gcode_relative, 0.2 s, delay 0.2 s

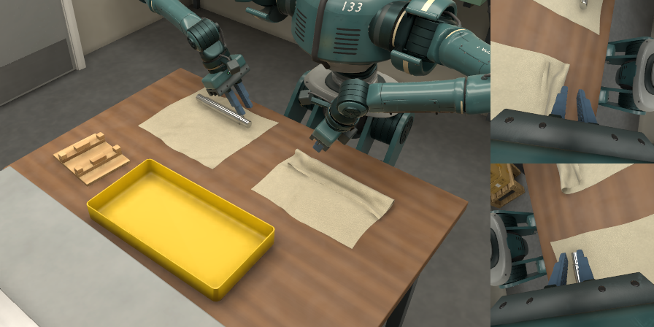R 290 -112 919, -19 44 -88, 97 -5 -23, 18. L 289 120 921, -23 -41 -88, -97 3 24, 19. Base. Camera 1154 595 1697, -59 -48 -65, -63 77 0

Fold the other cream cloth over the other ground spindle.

T1 G91 G1 X-13.7 Y-52.2 Z-2.5 A-0.3 B-4.7 C0.0 S22.3
T2 G91 G1 X-15.2 Y-53.4 Z-2.3 A0.0 B-4.5 C0.0 S21.6
